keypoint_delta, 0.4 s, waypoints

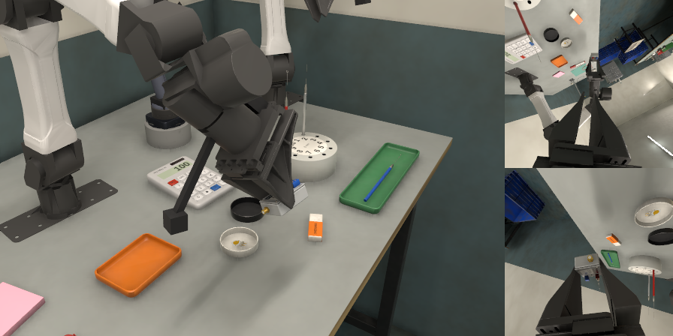R 30 348 502, 67 71 22, -64 39 67, 34. L 110 175 787, -28 54 -79, 54 -59 -60, 16. Camera 1286, 0 51 86, 100 1 0

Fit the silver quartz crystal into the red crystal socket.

R425560423444545529453511521 L500500500500501500500500501
